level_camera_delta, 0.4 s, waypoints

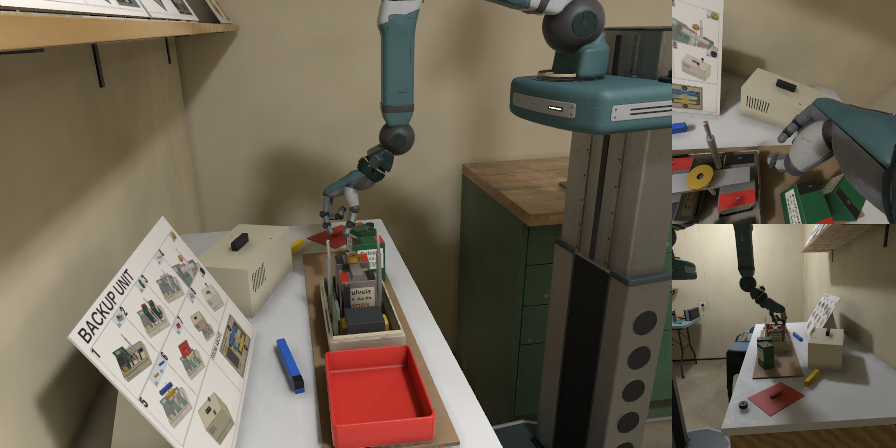R -18 423 1110, -13 93 -34, -90 4 44, 12, tips 15 26 124, 16 64 125, 6 44 73. Camera 587, -2 35 94, 100 5 0

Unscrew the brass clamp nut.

R535485407489492497505t500498501i500505500m500500501
